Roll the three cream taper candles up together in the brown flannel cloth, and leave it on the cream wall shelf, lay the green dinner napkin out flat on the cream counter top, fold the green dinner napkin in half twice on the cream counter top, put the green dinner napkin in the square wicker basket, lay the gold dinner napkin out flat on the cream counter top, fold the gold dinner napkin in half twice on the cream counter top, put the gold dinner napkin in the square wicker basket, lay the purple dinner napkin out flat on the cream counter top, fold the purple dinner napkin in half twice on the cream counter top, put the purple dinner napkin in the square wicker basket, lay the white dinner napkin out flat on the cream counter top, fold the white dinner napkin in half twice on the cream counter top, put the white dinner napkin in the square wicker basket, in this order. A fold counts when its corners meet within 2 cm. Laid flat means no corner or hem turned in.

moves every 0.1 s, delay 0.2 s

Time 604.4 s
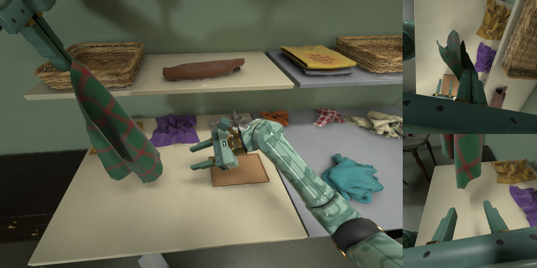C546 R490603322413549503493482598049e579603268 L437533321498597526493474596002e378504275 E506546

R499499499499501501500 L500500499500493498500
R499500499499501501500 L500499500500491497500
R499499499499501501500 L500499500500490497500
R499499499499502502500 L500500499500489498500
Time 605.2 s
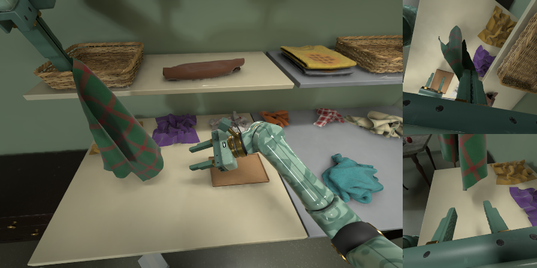C546 R489603321412546504497485599049e579604266 L437533321497597525469475592002e379502274 E506546

R498499497499502502500 L500500499500485496500
R498499497499502502500 L500499499500485496500
R497499497499502502500 L500499500500485496500
R497499497499502502500 L500499500500484496500
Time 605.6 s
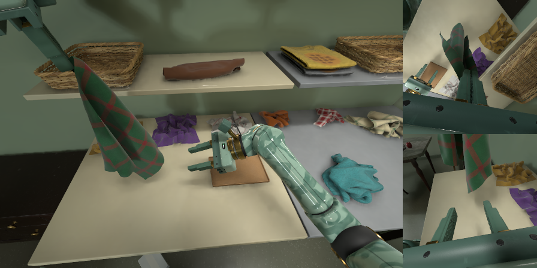C546 R488602321410544506500486599049e578605265 L437533321498597525449478583002e379501273 E506546

R497498497498502503500 L500500499500483496500
R497499497498502503500 L500499499500483496500e501499500
R497499497499502502500 L500499499500483496500
R497498497499502502500 L500500500500483496500e500500501
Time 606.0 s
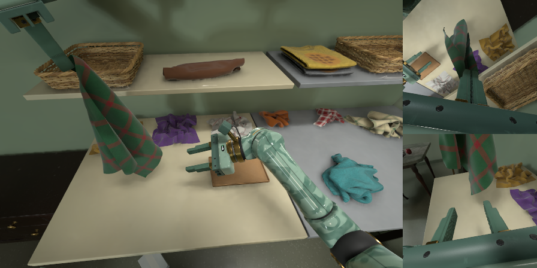C546 R487602320409541508503488599049e578607263 L437533321497597524429481568002e379499271 E506546

R497498497498502503500 L500500500500483496500e500501502
R497499497498502503500 L500500499500483496500e500503503
R497499497499503503500 L500499499500483496500
R497498497499503502500e494506492 L500499500500483495500
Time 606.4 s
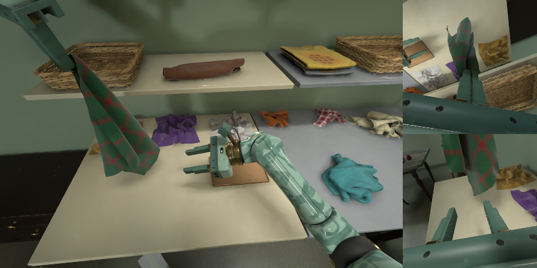C546 R485602318408537509506491599049e577608260 L437533321497597523413486547002e380499272 E506546

R497498497499502502500 L500499499500483495500e500499499
R497499497499502502500 L500500499500483496500e500502503
R497500497498502503500 L500500500500483496500
R498499497498502503500 L500500500500484496500
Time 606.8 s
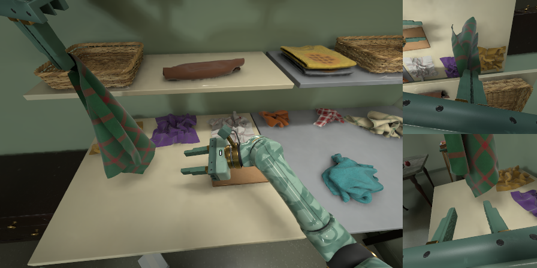C546 R484601317407534512510493599049e575610258 L437533321497597522403492523002e380499272 E506546

R498498497499502502500 L500499499501484496500e500499499
R497499497499502502500 L500499499501485496500
R497499498499502502500 L500500500500485496500e500501501
R498499498499502502500 L500500500500486497500
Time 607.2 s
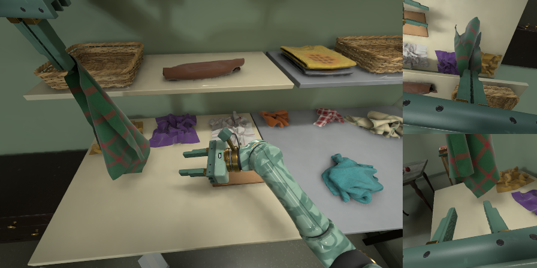C546 R483601316406531514514495599049e574612255 L437533321498598522400498499002e380499272 E506546

R499499498499502502500 L501499500500487497500e500501501
R499499498499501502500 L501499499500487497500
R498499498499501502500 L500500499500488497500e499502502
R498499499499501502500 L500500500500489497500
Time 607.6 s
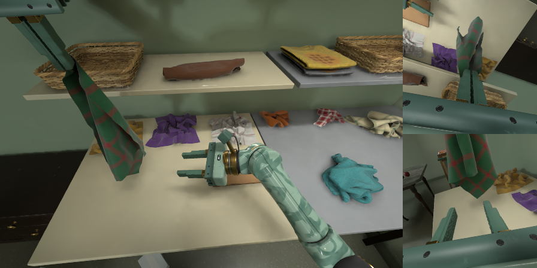C546 R482601315406529517517497599049e573613253 L437533321498598521402503478002e380499272 E506546

R499499499499501501500 L500500500500490497500
R500500499499501501500 L500499499500491498500
R500499499499501501500 L500499499500492498500e500501500
L500499499500495499500
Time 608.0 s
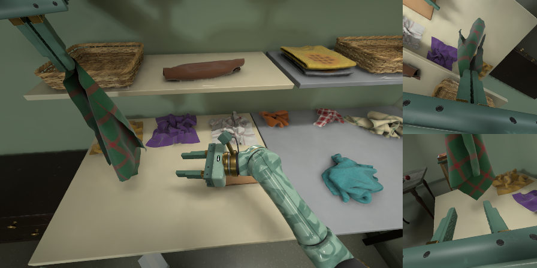C546 R481601315405527518518499598049e572614251 L437533321499598521408507462002e380499272 E506546

L500500500
hold
hold
hold
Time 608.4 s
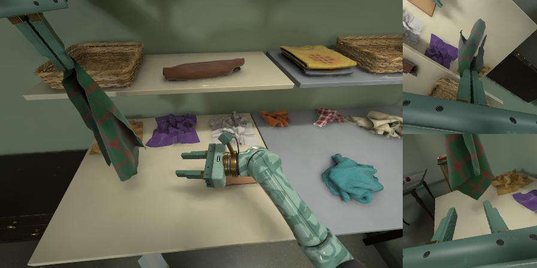C546 R481600315405526518519500598049e572614251 L437533321498598520410507457002e380499272 E506546

hold
hold
hold
hold
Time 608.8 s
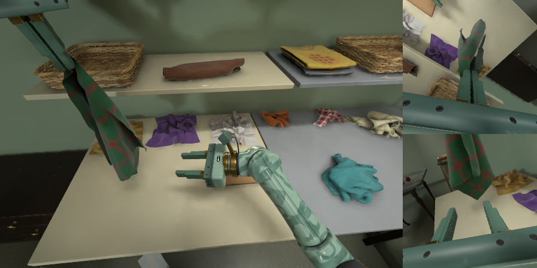C546 R481600315405526518519500598049e572614251 L437533321498598520410507457002e380499272 E506546

hold
hold
hold
hold
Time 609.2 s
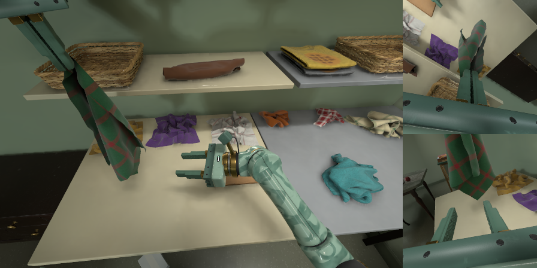C546 R481600315405526518519500598049e572614251 L437533321498598520410507457002e380499272 E506546

hold
hold
hold
hold
hold
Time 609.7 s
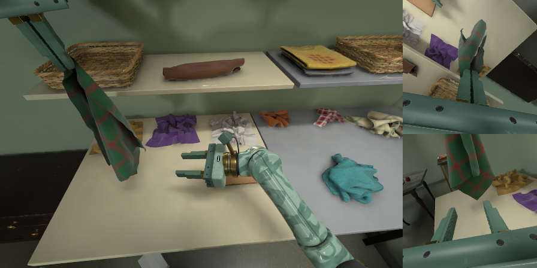C546 R481600315405526518519500598049e572614251 L437533321498598520410507457002e380499272 E506546

hold
R497499501500503501500
R494498502500506501497
R490496503501507502500
R487495505501508502500
R483494506501509502500
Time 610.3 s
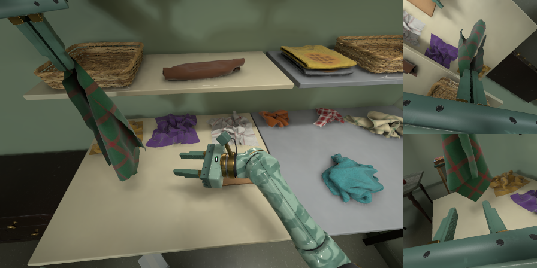C546 R479600316406525523524500597046e570615249 L437533321498598520410507457002e380499272 E506546

R480494507501510501497
R479493507500510501500
R479493507500511502500
R479493507501511502500
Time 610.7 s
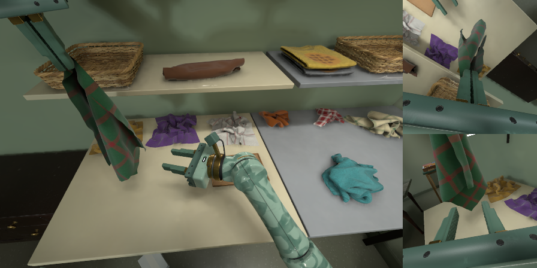C546 R472598319409522536537499593043e561617247 L437533321498598520410507457002e380499272 E506546

R481493506501510502500
R488495503e491499500
R496499501500502500500e512498511
R500500501500501500496e515498512
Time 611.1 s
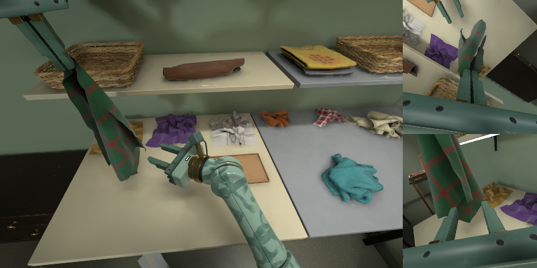C546 R463595322415519548549500587043e547618243 L437533321498598520410507457002e380499272 E506546

R495498502500504501500e498499502
R489495503501506501500e484500495
Re493499500
R497499500e509498509
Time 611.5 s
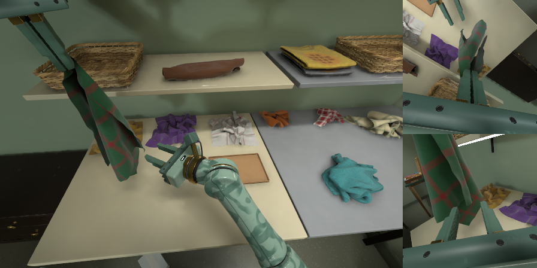C546 R461594323417519552553500585039e549618246 L437533321498598520410507457002e380499272 E506546

R500500500500501501500e511498510
R498499502500504501500e499500501
R496498502500505501500e490501494
Re492501495
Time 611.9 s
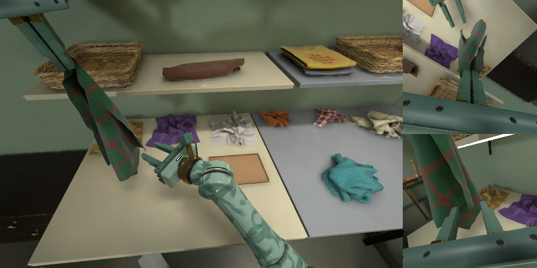C546 R459594323419518555556500583039e549617247 L437533321498598520410507457002e379499272 E506546

hold
hold
hold
hold
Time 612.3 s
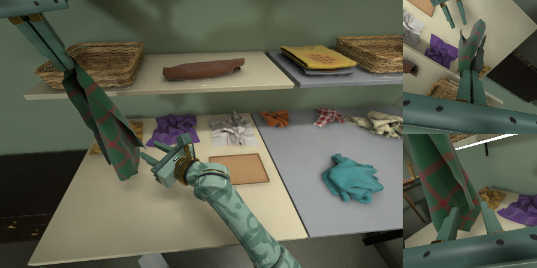C546 R459594324420517558559500581039e547617246 L437533321498598520410507457002e380499272 E506546

hold
hold
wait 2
R497500501
R494501503
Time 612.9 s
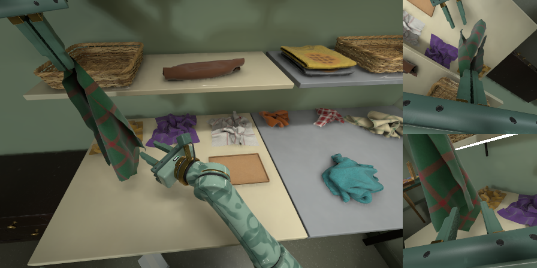C546 R459594324420517558559500581039e547617246 L437533321498598520410507457002e380499272 E506546

R491502506
R489503508
R488503509
R487503509e495495512
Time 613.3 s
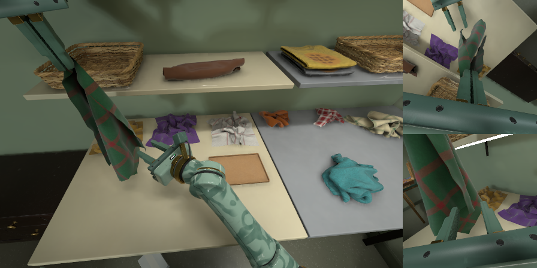C546 R456594326420517558559500581039e545617247 L437533321498598520410507457002e380499272 E506546

R490503506e500495512
R494502504e502496510
R497501502
hold
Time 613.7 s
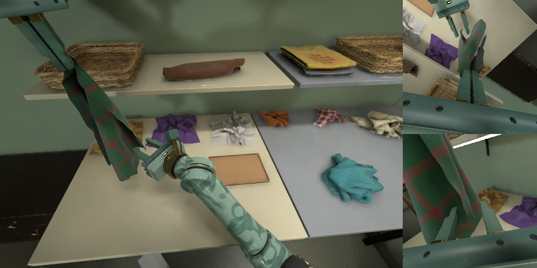C546 R451596329420517558559500581039e543615252 L437533321498598520410507457002e380499272 E506546

hold
R501499499500500500491
hold
R500500500
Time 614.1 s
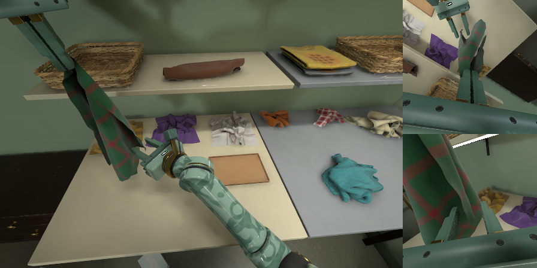C546 R450596330420517558559500581039e543614253 L437533321498598520410507457002e380499272 E506546

hold
hold
R500499499500500500493
hold
hold
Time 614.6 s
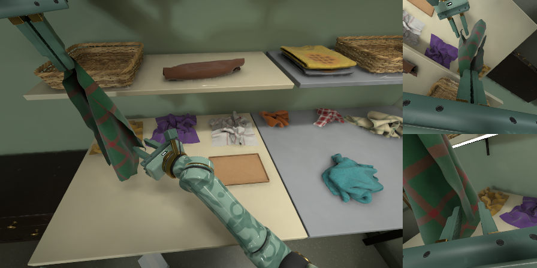C546 R450596330420517558559500581030e543614253 L437533321498598520410507457002e380499272 E506546

R500500500500500500492
hold
hold
R501499500500500500494
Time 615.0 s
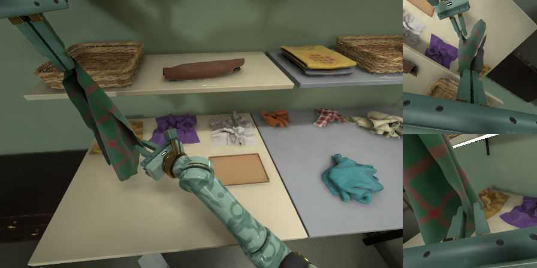C546 R450596330420517558559500581015e543614253 L437533321498598520410507457002e380499272 E506546

hold
R500500499
hold
hold
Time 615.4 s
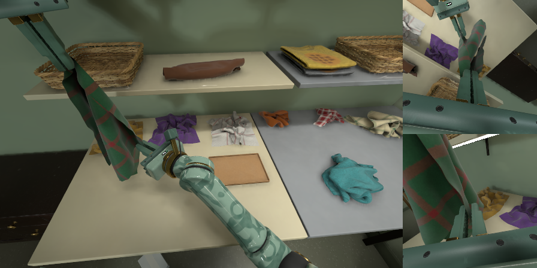C546 R451596330420517558559500581008e543614253 L437533321498598520410507457002e380499272 E506546

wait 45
R500499500501500500495
hold
hold
hold
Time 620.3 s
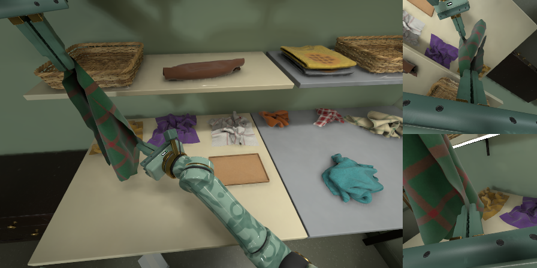C546 R450596330420517558559500581002e543614253 L437533321498598520410507457002e380499272 E506546

hold
hold
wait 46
R502500499499499498500 L500500500500503501500
R503500499498498495500 L500500500500506501500
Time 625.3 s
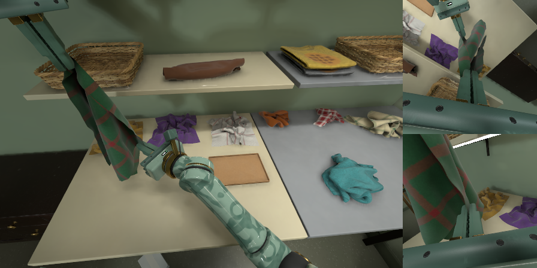C546 R450596330420517558559500581002e543614253 L437533321498598520410507457002e380499272 E506546

R505499500497498494500 L500501500500508502500
R507498500497498494500 L499502501500509502500
R509497500497497493500 L499503501500510502500
R511495500497497492500 L499504501500511503500
